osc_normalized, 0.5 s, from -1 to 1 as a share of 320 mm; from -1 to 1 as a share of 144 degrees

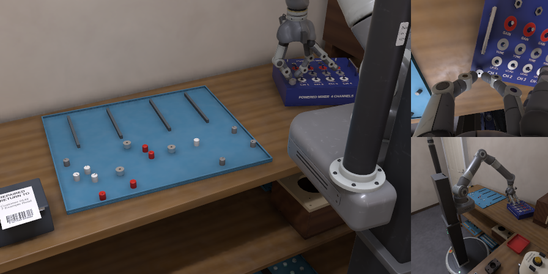R 615 -103 912, 0 -5 -100, -8 -100 5, 6, tips 0 -16 176, 30 124 157, 0 14 178, -30 124 158. Base. Camera -567 600 1549, 79 -28 -55, -33 -94 0

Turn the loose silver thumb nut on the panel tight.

[-0.003, 0.000, -0.031, 0.001, -0.001, 0.271, 0.90, 0.000, 0.000, 0.000, 0.000, 0.000, 0.000, 0.000, 0.000, 0.000, 0.000, 0.000, 0.000, 0.000, 0.000, 0.000]
